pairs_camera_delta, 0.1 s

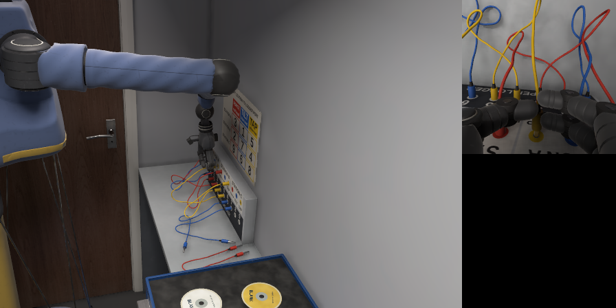R -101 60 2044, 3 90 43, -32 -40 86, 0, tips 0 -12 159, 15 7 160, -15 13 161. Base. Camera 1144, 6 -89 -45

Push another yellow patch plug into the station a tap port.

position x=+11 y=-1 z=+3 rotation rx=+0.1 ry=+0.2 rz=+0.0 thumb thumb_x=+0 thumb_y=+3 thumb_z=-2 index index_x=+0 index_y=-1 index_z=+0 middle middle_x=+0 middle_y=-4 middle_z=-2 | base forward=+0 left=+0 turn_left=+0.0
